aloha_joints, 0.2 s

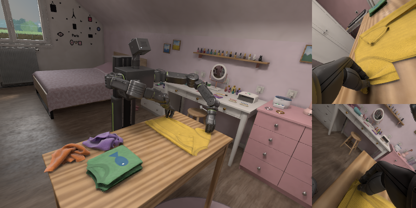R joints 98 8 -113 115 69 -32 29, 321 138 814, 0 0 -100, 0 100 0, 0, tips 13 30 105, 19 41 105, 3 42 105, -11 38 103, -23 40 92. L joints 94 39 -115 67 131 -42 -50, 631 203 814, 0 0 -100, -52 85 0, 0, tips 11 -30 105, 15 -43 105, 4 -41 106, -10 -39 102, -23 -40 92. Torso joints 617. Base. Camera 1100 -756 1387, -67 64 -37, 67 74 8
[1.635, 0.680, -1.998, 1.162, 2.283, -0.742, -0.874, 0.00, 0.011, -0.030, 0.105, 0.015, -0.043, 0.105, 0.004, -0.041, 0.106, -0.010, -0.039, 0.102, -0.023, -0.040, 0.092, 1.702, 0.135, -1.974, 2.002, 1.204, -0.563, 0.503, 0.00, 0.013, 0.030, 0.105, 0.019, 0.041, 0.105, 0.003, 0.042, 0.105, -0.011, 0.038, 0.103, -0.023, 0.040, 0.092, 0.617, 0.000, 0.000, 0.000]

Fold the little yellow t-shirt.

[1.638, 0.678, -1.999, 1.164, 2.282, -0.743, -0.869, 0.00, 0.014, -0.053, 0.097, 0.016, -0.031, 0.100, 0.004, -0.035, 0.102, -0.010, -0.038, 0.102, -0.023, -0.040, 0.092, 1.699, 0.139, -1.976, 2.004, 1.199, -0.561, 0.504, 0.00, 0.015, 0.050, 0.098, 0.017, 0.032, 0.102, 0.003, 0.036, 0.103, -0.011, 0.038, 0.103, -0.023, 0.041, 0.092, 0.617, 0.000, 0.000, 0.000]
